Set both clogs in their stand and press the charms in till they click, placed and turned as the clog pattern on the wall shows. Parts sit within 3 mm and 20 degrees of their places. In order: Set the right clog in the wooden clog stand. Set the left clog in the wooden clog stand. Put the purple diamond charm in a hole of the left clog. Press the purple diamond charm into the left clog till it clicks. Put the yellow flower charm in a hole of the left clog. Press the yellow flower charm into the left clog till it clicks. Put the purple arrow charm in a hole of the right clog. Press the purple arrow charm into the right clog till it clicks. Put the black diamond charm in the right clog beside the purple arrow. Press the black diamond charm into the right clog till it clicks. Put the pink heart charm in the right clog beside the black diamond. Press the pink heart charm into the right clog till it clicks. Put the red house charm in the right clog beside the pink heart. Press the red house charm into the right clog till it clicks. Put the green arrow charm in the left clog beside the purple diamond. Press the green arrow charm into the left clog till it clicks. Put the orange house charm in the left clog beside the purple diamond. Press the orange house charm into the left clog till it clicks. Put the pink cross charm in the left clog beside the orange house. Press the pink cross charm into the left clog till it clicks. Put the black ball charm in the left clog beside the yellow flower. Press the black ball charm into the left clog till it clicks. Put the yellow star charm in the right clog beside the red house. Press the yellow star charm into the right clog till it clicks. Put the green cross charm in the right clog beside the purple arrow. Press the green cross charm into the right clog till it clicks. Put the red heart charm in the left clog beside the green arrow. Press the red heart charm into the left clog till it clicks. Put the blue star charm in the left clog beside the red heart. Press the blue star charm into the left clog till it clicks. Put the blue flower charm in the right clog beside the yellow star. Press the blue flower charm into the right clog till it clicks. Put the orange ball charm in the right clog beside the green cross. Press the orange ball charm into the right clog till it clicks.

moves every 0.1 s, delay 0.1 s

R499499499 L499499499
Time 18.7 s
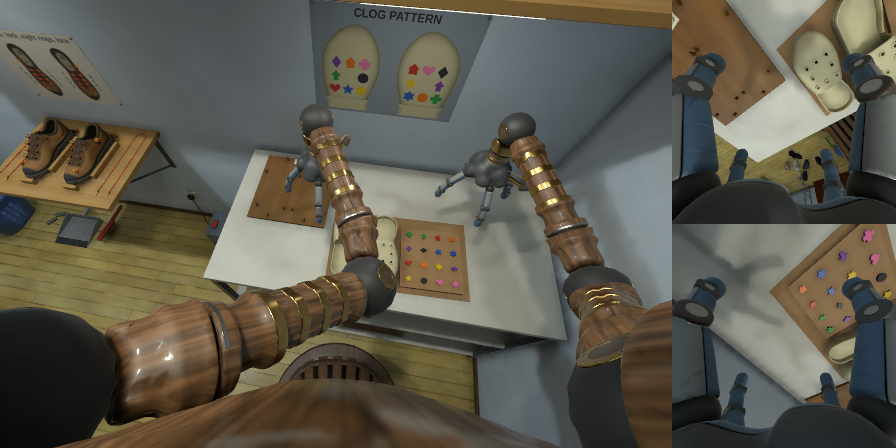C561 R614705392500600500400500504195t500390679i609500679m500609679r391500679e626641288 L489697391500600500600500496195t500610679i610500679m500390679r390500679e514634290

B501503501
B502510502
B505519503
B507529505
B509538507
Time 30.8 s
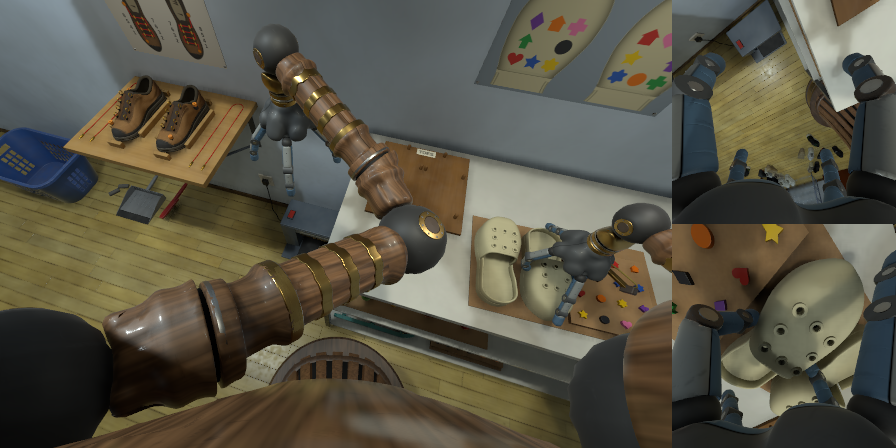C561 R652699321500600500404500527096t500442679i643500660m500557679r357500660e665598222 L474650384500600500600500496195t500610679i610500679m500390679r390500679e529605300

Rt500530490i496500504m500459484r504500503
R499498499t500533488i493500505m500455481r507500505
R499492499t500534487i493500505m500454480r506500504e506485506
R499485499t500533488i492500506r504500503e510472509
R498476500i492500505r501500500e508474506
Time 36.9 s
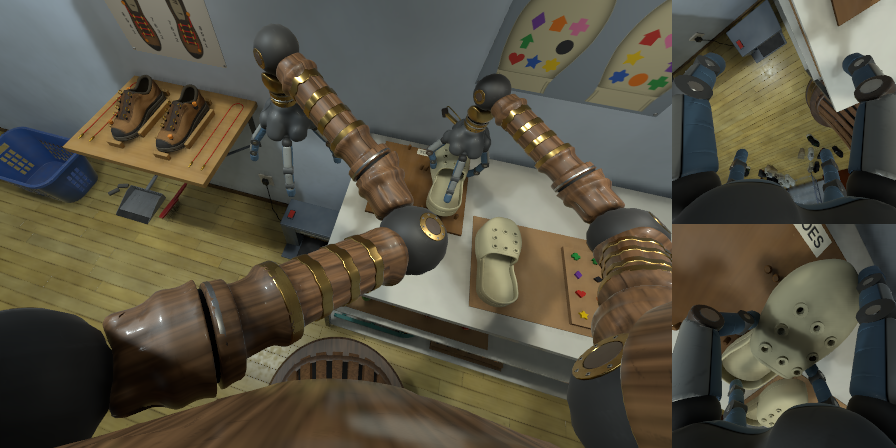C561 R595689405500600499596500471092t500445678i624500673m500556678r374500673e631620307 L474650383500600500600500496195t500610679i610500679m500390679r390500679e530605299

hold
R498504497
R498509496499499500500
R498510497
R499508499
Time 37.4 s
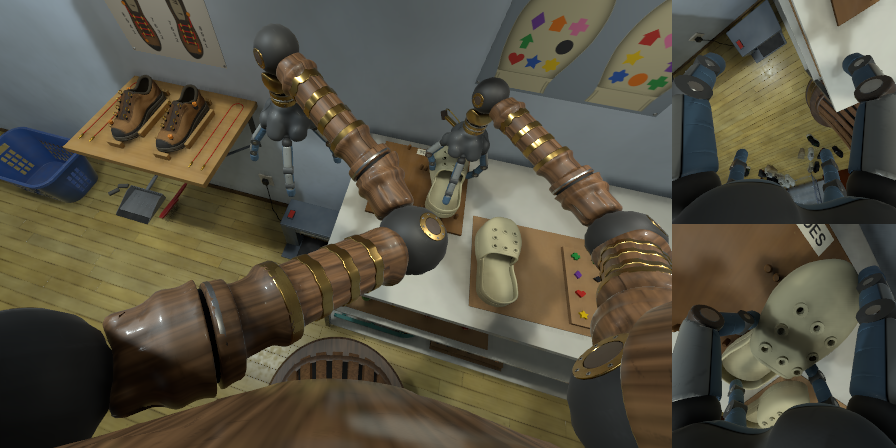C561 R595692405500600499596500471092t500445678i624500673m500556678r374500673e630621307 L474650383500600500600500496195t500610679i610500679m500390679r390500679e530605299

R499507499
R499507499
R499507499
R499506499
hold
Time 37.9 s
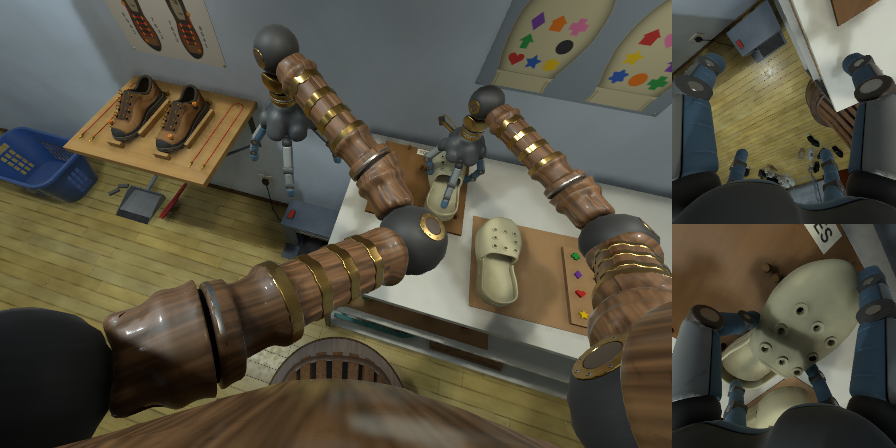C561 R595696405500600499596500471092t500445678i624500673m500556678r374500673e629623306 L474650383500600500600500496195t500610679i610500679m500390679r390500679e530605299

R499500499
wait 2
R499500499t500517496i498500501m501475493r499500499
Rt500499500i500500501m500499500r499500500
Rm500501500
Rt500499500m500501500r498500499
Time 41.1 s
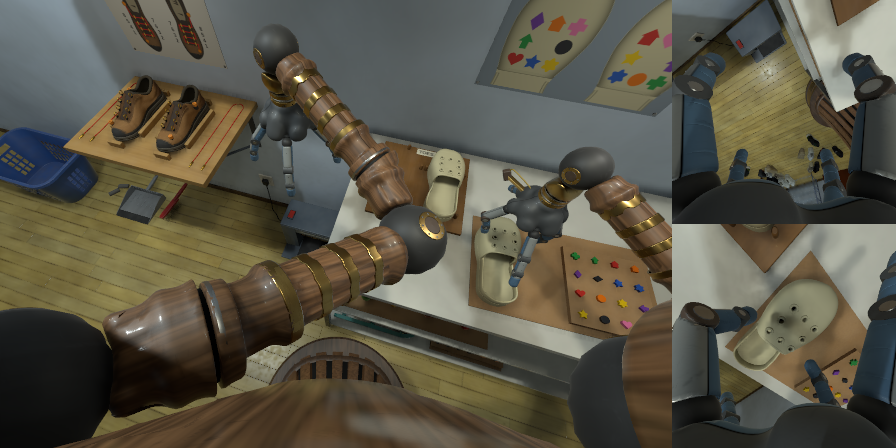C561 R620682341500600501597500474106t500437679i646500658m500563679r354500657e658618245 L474649384500600500600500496195t500610679i610500679m500390679r390500679e529605300

hold
hold
hold
hold
hold
hold
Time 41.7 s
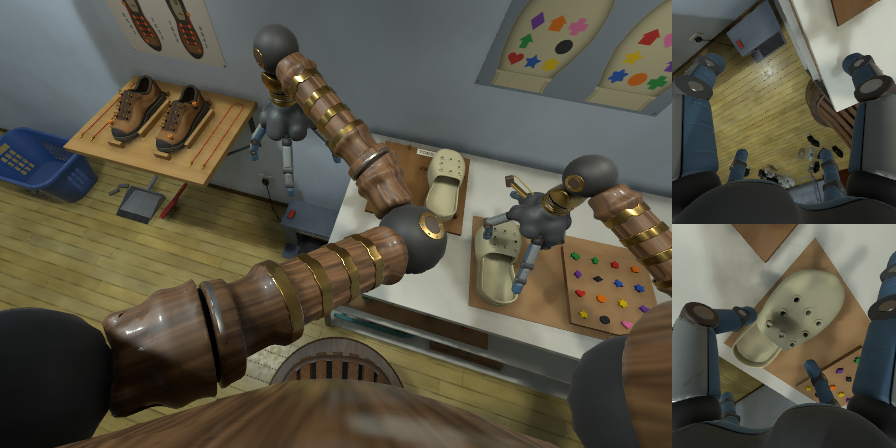C561 R621683338500600500597500474106t500437679i646500658m500563679r354500657e658618240 L474649384500600500600500496195t500610679i610500679m500390679r390500679e529605300

R499499498
hold
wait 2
R499507500
R499515500
R499520500
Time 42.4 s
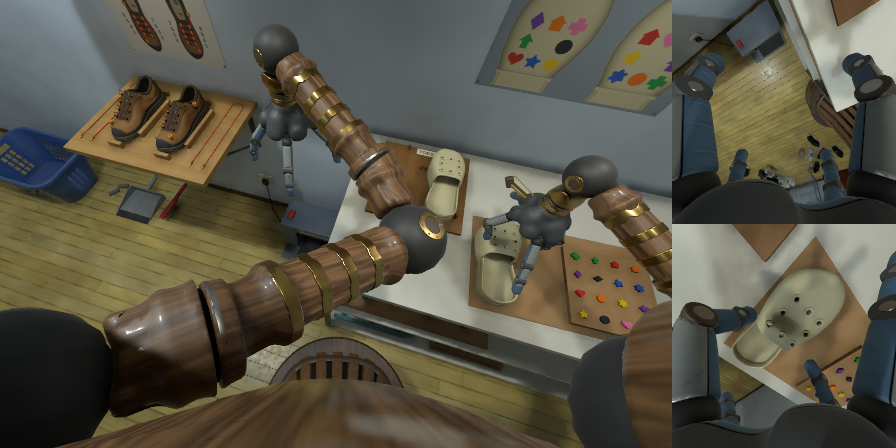C561 R622684338500600500597500474106t500437679i646500658m500563679r354500657e657619240 L474649384500600500600500496195t500610679i610500679m500390679r390500679e529605300

R500521500
R499520499e496505500
R499516499
R499514499
R499512499
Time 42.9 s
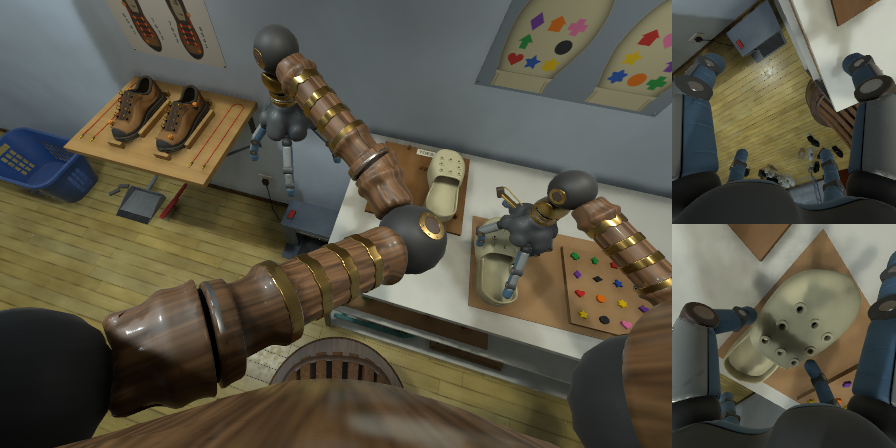C561 R622697338500600500597500474106t500437679i646500658m500563679r354500657e654623239 L474650384500600500600500496195t500610679i610500679m500390679r390500679e529605300

R499506499
hold
hold
Rt500502500m500498500
Rt500505500m500495500
hold
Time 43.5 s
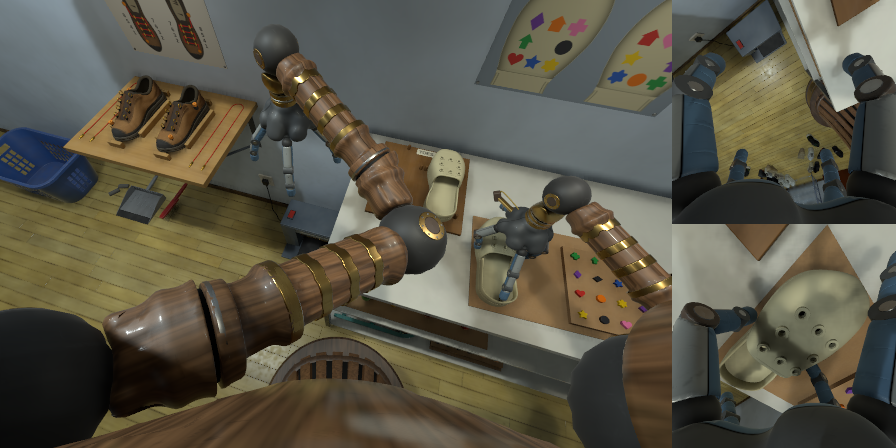C561 R622699338500600500597500474103t500439679i646500658m500561679r354500657e654624239 L474650384500600500600500496195t500610679i610500679m500390679r390500679e529605300

Rt500505500m500495500
Rt500505500m500495500
Rt500505499m500493499r501500501
Rt500517495i497500503m500475493r505500505
Rt500528491i493500506m500459485r507500506
R499498499t500532488i491500508m500455481r508500506
R499493499t500533488i492500507m500454481r510500508
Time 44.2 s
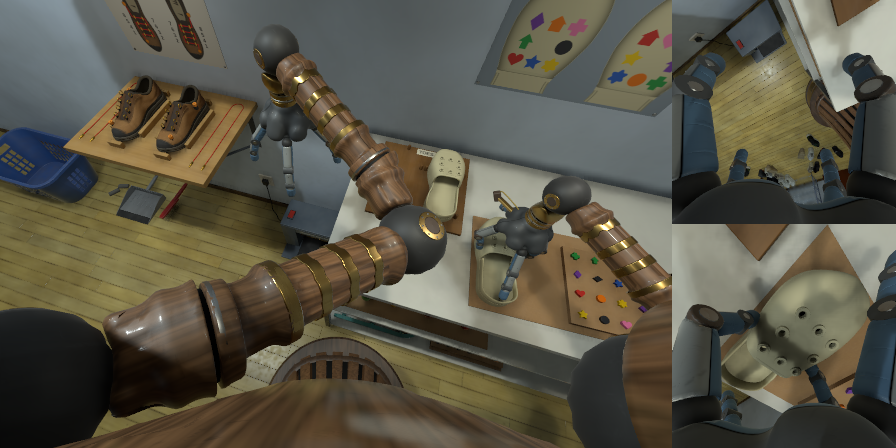C561 R622699338500600500597500474093t500444678i643500660m500557678r358500661e654624239 L474650384500600500600500496195t500610679i610500679m500390679r390500679e529605300

R499485499i492500506r507500505
R498474501i492500505
R495465504i494500504r502500501e508488512
R489462512i493500504r503500502e508487523
R482463521i492500505r505500503e505490534
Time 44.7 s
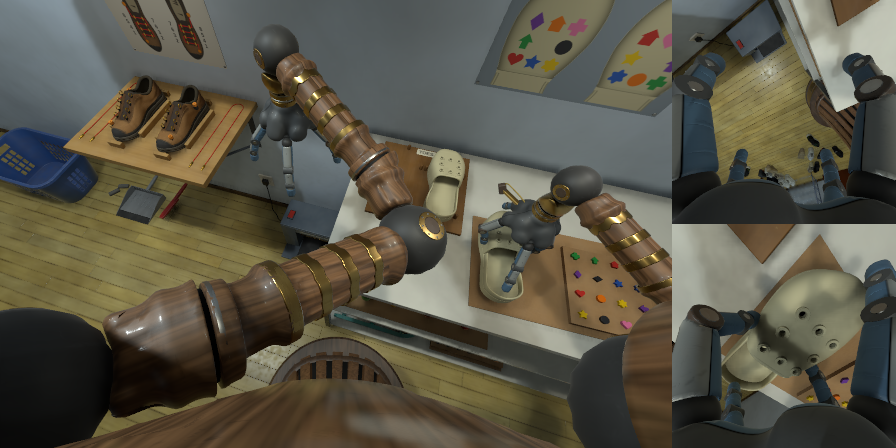C561 R621689339500600500597500474092t500444678i630500670m500556678r370500670e656621241 L474650384500600500600500496195t500610679i610500679m500390679r390500679e529605300

R475469528e501493544
R471476533i494500503e497495549
R469482536i497500501r503500502e493497551
R468486536500501500500e490497551
R468490537i495500502e487497550
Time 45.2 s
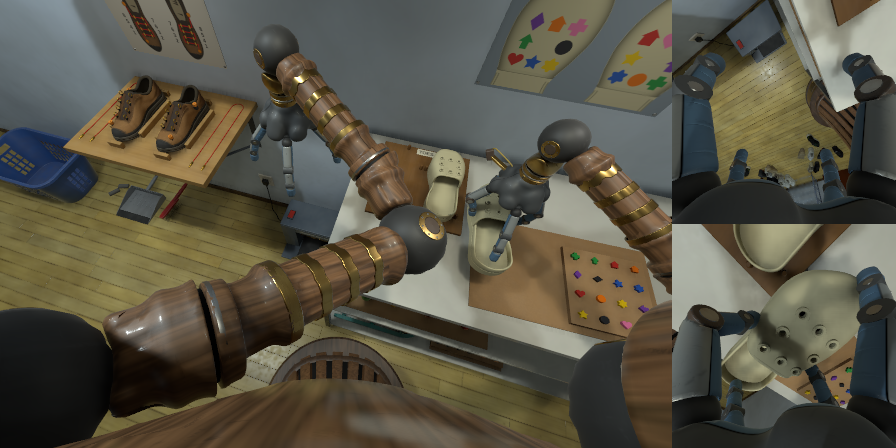C561 R608675355500600500596500474092t500444678i623500674m500556678r375500673e656617263 L474650384500600500600500496195t500610679i610500679m500390679r390500679e529605300

R468492538i494500503r500500499e485497548
R467494537e482497547
R467496537i493500503r500500499e480496545
R467498538501501500500r505500502e478495544
R467499538r507500503e476495543
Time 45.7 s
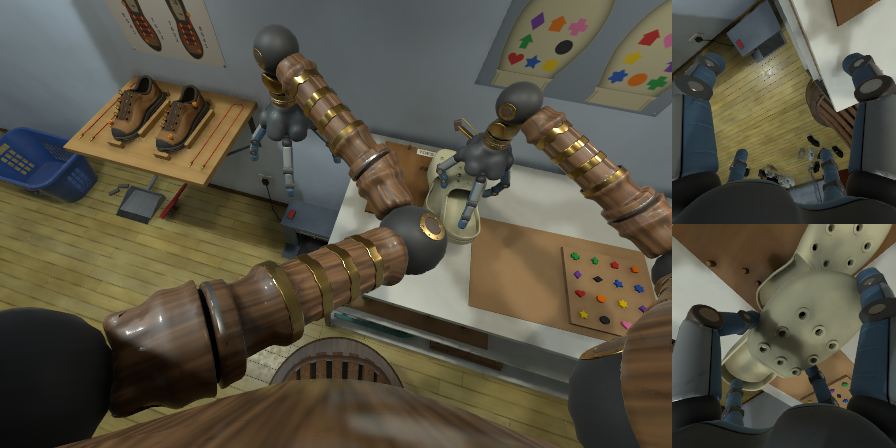C561 R591671376500600499596500473092t500444678i622501674m499556678r376500673e647615290 L474650384500600500600500496195t500610679i610500679m500390679r390500679e529605299

R467500538e474495541
R468501538m502454480r504500502e473494539
R468504538e471494537
R469507538e468495535
R469510537502501500500e466496533
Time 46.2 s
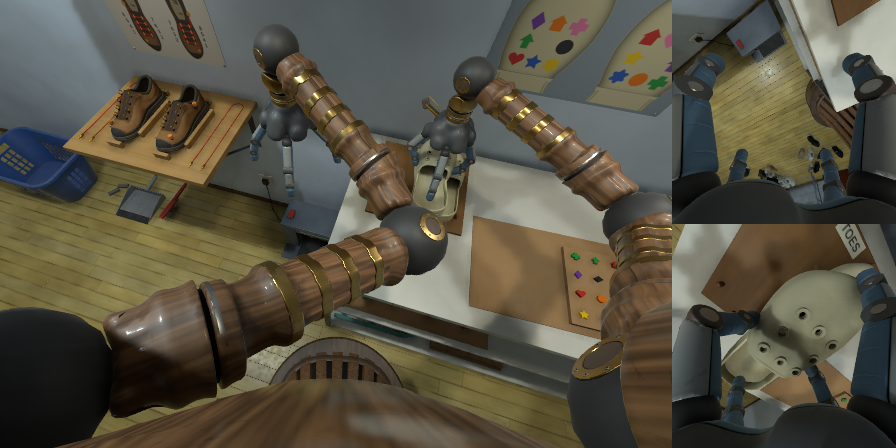C561 R573672397500600498596500472092t500444678i622501674m499556678r384500677e633611312 L474649383500600500600500496195t500610679i610500679m500390679r390500679e530605299

R470515535e466497530
R474522530e467500525
R480526524
R489525514
R496519505
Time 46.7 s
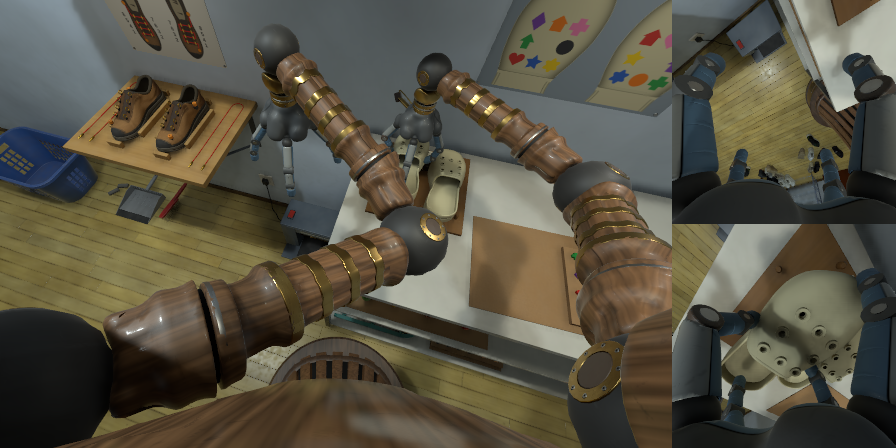C561 R559683415500600499596500471092t500444678i622501674m499556678r384500677e615611327 L474650383500600500600500496195t500610679i610500679m500390679r390500679e530605299

R500510501
hold
hold
hold
R499505499500501500500
